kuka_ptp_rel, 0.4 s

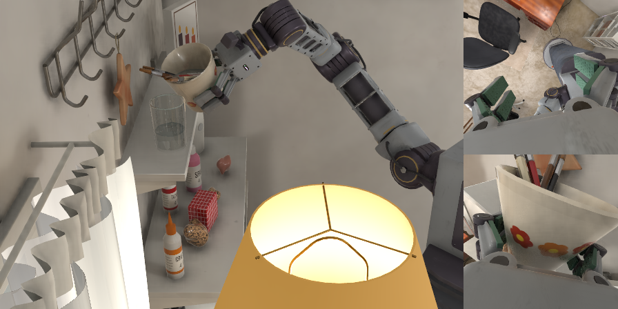R joints 12 123 26 98 88 -81 29, 521 -532 395, 71 -46 -54, -36 -89 28, 98. L joints 5 144 40 91 -26 115 -144, 335 254 376, 0 0 -100, 0 -100 0, 112. Torso joints 490. Camera 1270 422 934, -57 -65 -50, -73 68 -4

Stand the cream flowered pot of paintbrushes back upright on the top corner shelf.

R: PTP_REL {A1 5.57, A2 -4.87, A3 -2.23, A4 4.72, A5 -5.23, A6 0.73, A7 3.78}
R: GRIP(79.9)
L: PTP_REL {A1 -0.02, A2 0.05, A3 0.02, A4 -0.02, A5 0.03, A6 -0.01, A7 0.02}
